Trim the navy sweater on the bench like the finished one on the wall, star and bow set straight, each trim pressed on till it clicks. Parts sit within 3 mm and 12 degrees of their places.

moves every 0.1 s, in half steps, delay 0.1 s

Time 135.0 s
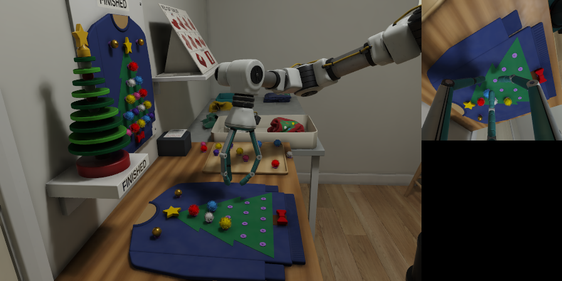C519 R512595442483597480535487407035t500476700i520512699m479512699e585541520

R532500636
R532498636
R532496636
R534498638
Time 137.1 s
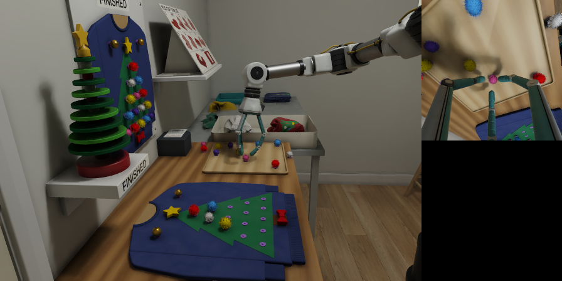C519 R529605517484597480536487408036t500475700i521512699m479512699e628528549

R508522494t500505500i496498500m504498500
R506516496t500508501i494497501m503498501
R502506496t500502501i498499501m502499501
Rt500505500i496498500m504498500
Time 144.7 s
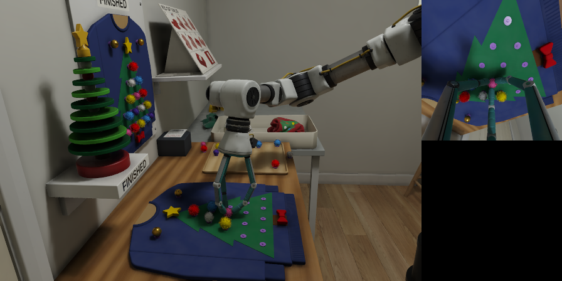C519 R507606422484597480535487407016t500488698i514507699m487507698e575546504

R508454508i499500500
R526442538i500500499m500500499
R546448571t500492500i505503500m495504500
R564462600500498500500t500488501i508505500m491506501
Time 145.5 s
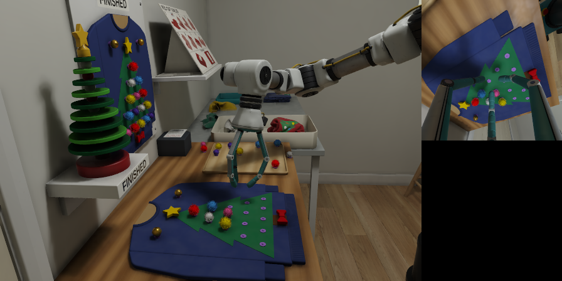C519 R518596441483596480535487407038t500475699i522513699m478513699e588541522

R577498621
R577498621
R577498621
R577496623
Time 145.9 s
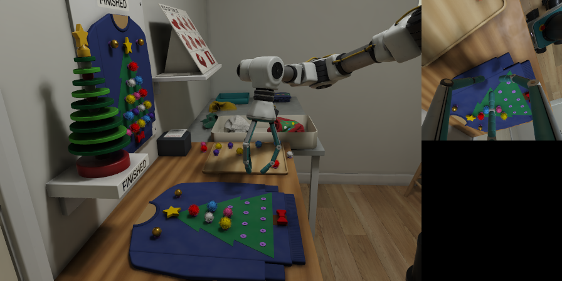C519 R530596462483596480536487407039t500474699i522513699m478513700e606537538

R577498623
R577500623
R575506619
R566516604
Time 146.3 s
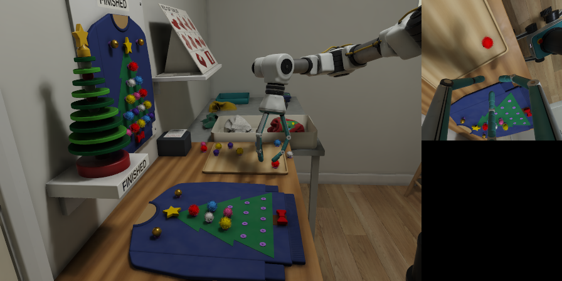C519 R543596482483596480536487407039t500474699i522513699m478513700e627528549

R553528583
R535538552
R518540527
R508530508
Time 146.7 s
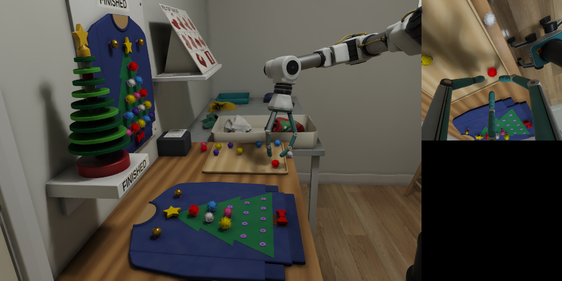C519 R552600498483597480536487407039t500474699i522513699m478513700e642519553

hold
hold
hold
hold
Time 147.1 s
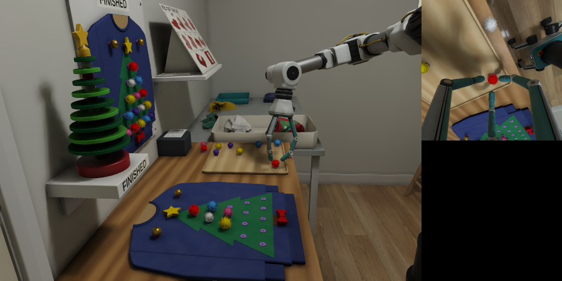C519 R553604499483597480536487407039t500474699i522513699m478513700e643519553

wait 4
R502508494t500501500i498499500m502498500
R504520494t500506499i493496498m508495498
R506522494t500505500i496498500m504498500
R504516496t500508500i497498500m504498500
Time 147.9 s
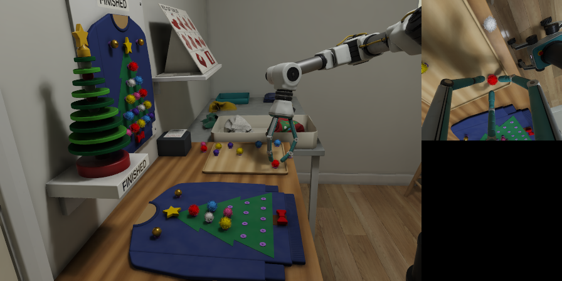C519 R553605499483597480536487407033t500476699i520512699m481511699e643520553

Rt500503501i498499501m503499501
R502502498t500504500i497498500m504498500
Rt500500501i501500500m499500500
Rt500504498i496497498m505497498
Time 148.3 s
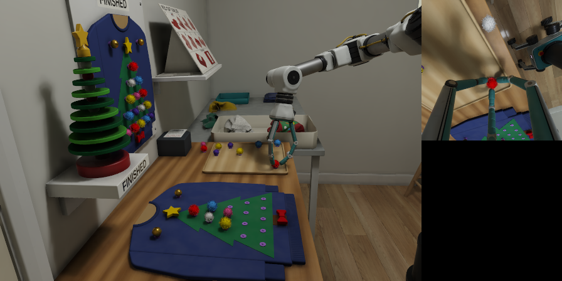C519 R553607499483597480536487407024t500482700i517510699m484509700e643520553

Rt500508497i490494497m511494496
Rt500509497i489494497m512493496
R500486496i489494497
R498462494t500504499i493496498m507496498
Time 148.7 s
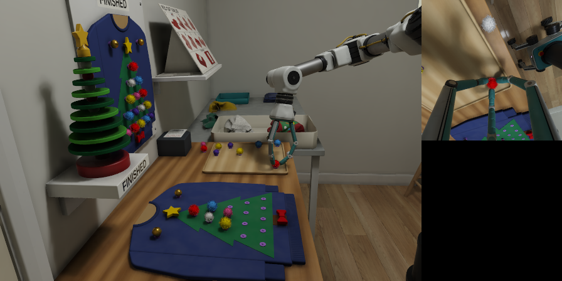C519 R554608499483597480536487407021t500484699i516509699m485508699e643520553

R487442477e488490501
R469432450e460508496
R449440421
R432460400
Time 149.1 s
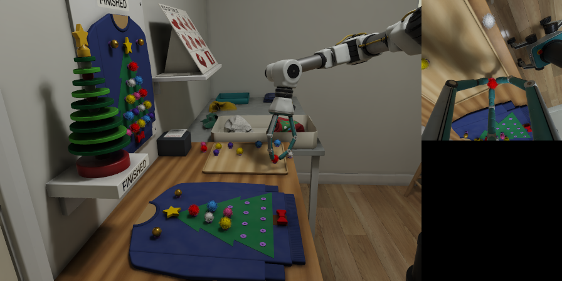C519 R552600496483597480535487407021t500484699i515509699m485508699e641520553

R423478387
R421490381
R419494377
R419496377
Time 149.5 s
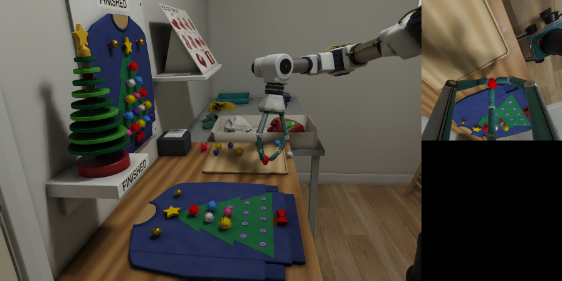C519 R540596479484597480536487407021t500484699i515509699m486508699e622530547

R419496377
R419496379
R421498379e389522417
R421498379
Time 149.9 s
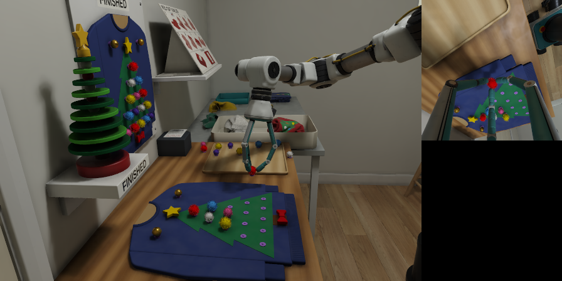C519 R526596459484597480536487407020t500484699i515509699m486508699e601538534

R427500387
R436500402
R449506423
R465512446500502502500
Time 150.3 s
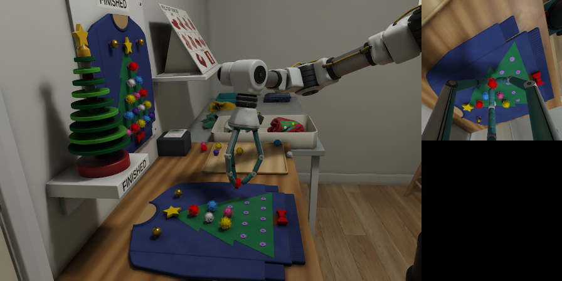C519 R514596441484597480536487407020t500484699i515509699m486508699e585541520

R480514467i494497498m507498498
R491510481
hold
hold
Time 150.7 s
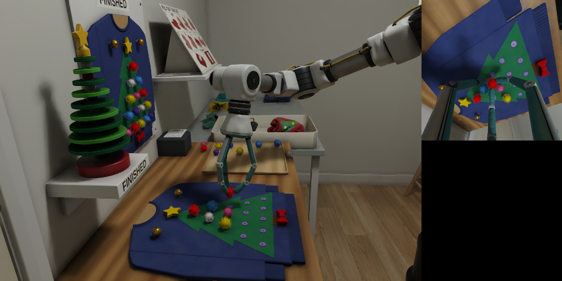C519 R509598434484597480535487407020t500484699i515509699m486509699e580542513

hold
hold
R504516498
R504532498
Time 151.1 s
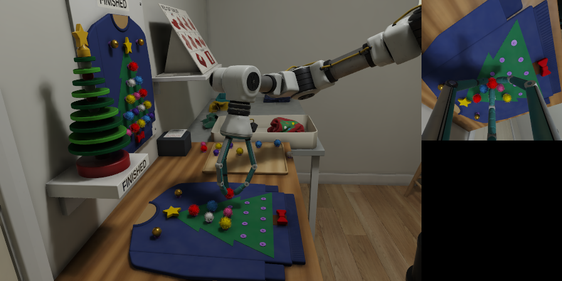C519 R508598434483597480535487407022t500484699i516509699m485509699e580542513

R506538498
R504530498
R502520498i491497497m508496497
R502514498
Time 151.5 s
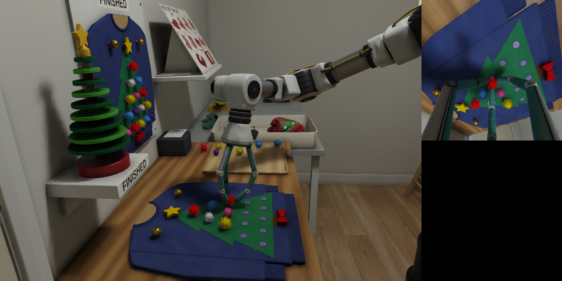C519 R509604434483597480535487407022t500484699i516509699m485509699e581544513

R500508498
hold
Rt500505498i491495497m510496497
Rt500506499i489494497m511495497
Rt500506498m512495496
hold
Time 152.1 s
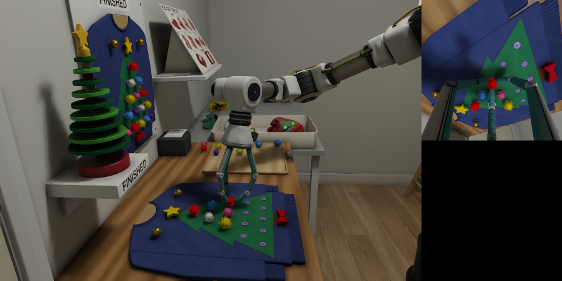C519 R509605434483596480535487407022t500484698i516510699m485509699e581545513

R502508498t500511497i483490494m518491494
R502514498t500515495i478487491m522489491
R502520498m523489491
R502528498
R502530498m522489492
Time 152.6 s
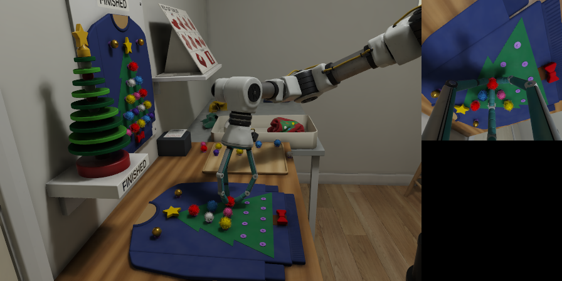C519 R509605434482596480535487407021t500485698i515510698m485509698e582545513

R502528496t500516495i479487492m521487492
R502528496
hold
hold
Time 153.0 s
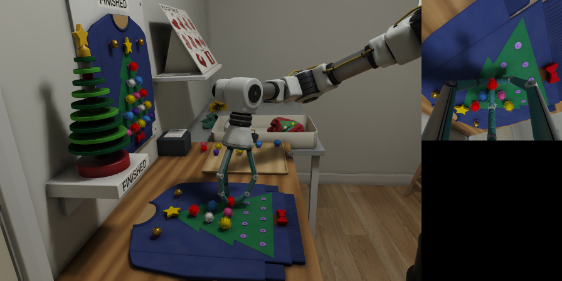C519 R509606434482596480535487407021t500485698i515510698m485509698e582545513

R502514496
R502502496
R502496496
R502490496
hold
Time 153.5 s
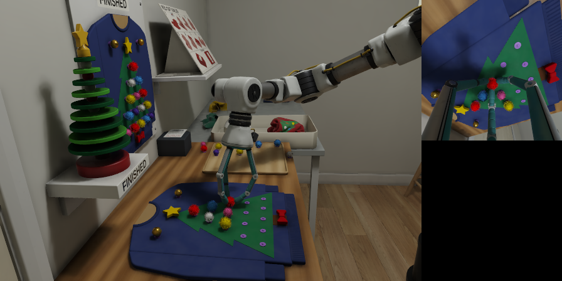C519 R509606434483596480535487407020t500485698i515510698m485508698e581545513

hold
Rt500511497i485492495m514492495
Ri483492495m515492495
Rt500514495i481491493m517491493
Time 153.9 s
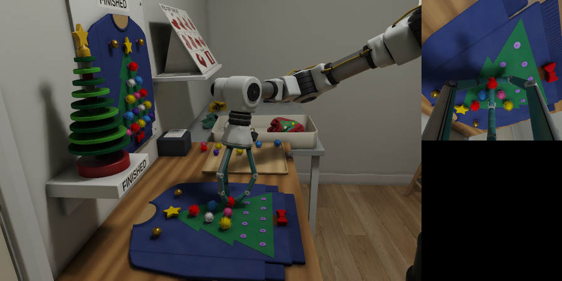C519 R509605434483597480535487407021t500484698i516509699m486508698e581545513

R502494498t500516494i479489491m519489492
Rt500508498i489494497m510495497
R502496498t500499500i501500500m500500501
R502486500t500499500m499500500
R504466504t500498500i501501500m499501500
R511450525t500501500i499500500m500500499
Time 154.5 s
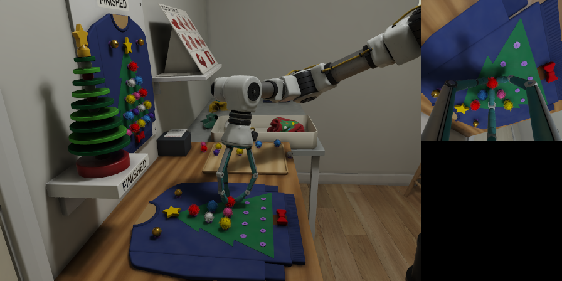C519 R509605434483597480535487407024t500483699i518509699m485508699e581545513

R522446559t500497500i502501500m497502500
R532458594t500492500i505503500m493504500
R541474619t500492501
R544486629
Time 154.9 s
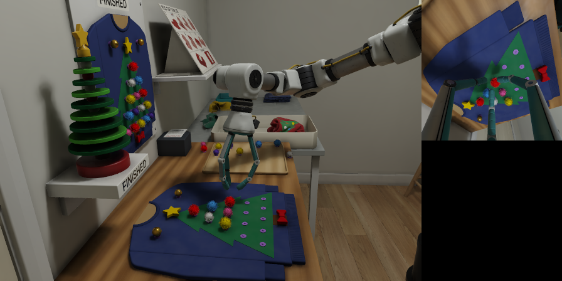C519 R511597442483597480535487407030t500479699i520511699m481510699e585541520

R546494633500498498500i501501500
R544496633t500499500
R544498633
R544498633
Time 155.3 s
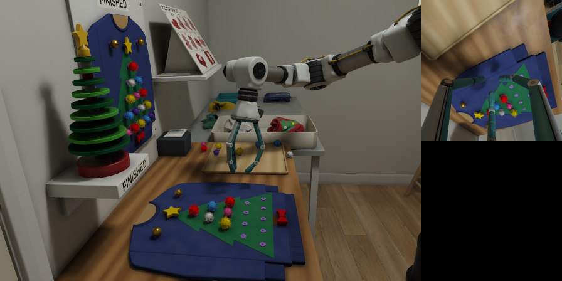C519 R518595464483597480535487407039t500474700i523513699m478513699e599537533

R546496633
R546496635
R546496635
R546498635
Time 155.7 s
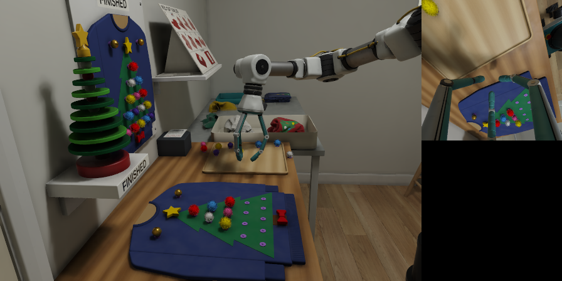C519 R525595486484597480535487407039t500474700i523513699m478513699e615532544

R544498633
R544496633
R544496633
R546496635
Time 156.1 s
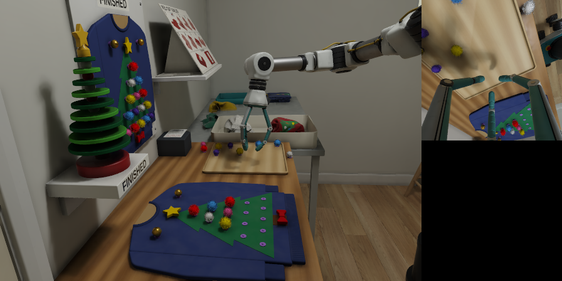C519 R533596508484597480536487407039t500474700i523513699m478513699e629526550

R546498635
R546498635
R544502633
R541510621
